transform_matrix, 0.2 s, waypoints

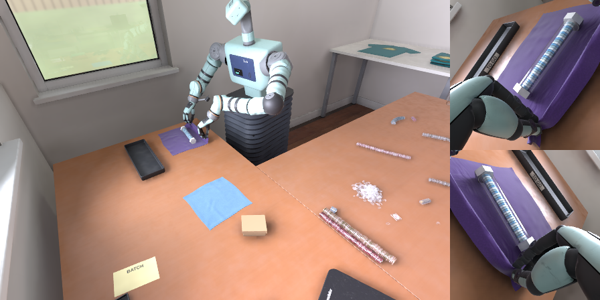R 440 -115 35, -3 0 -100, 100 8 -3, 0, tips 13 36 102, 18 46 105, 3 46 103. L 478 71 33, -2 1 -100, -90 43 2, 0, tips 13 -31 106, 17 -42 105, 5 -40 106. Base. Camera 1109 990 714, -52 -63 -57, -75 66 -5
right matrix: -0.083 0.996 -0.028 0.440 0.997 0.083 -0.003 -0.115 -0.001 -0.029 -1.000 0.035; gripper: 0.000; thumb: 0.013 0.036 0.102; index: 0.018 0.046 0.105; middle: 0.003 0.046 0.103
left matrix: -0.426 -0.904 -0.016 0.478 -0.905 0.426 0.011 0.071 -0.003 0.020 -1.000 0.033; gripper: 0.000; thumb: 0.013 -0.031 0.106; index: 0.017 -0.042 0.105; middle: 0.005 -0.040 0.106
base: 0.000 0.000 0.000

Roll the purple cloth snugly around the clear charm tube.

right matrix: -0.084 0.990 -0.116 0.460 0.996 0.083 -0.011 -0.120 -0.001 -0.117 -0.993 0.047; thumb: 0.014 0.046 0.098; index: 0.017 0.037 0.101; middle: 0.004 0.044 0.102
left matrix: -0.426 -0.900 -0.090 0.502 -0.905 0.425 0.039 0.067 0.003 0.098 -0.995 0.046; thumb: 0.015 -0.054 0.098; index: 0.016 -0.029 0.100; middle: 0.004 -0.034 0.103
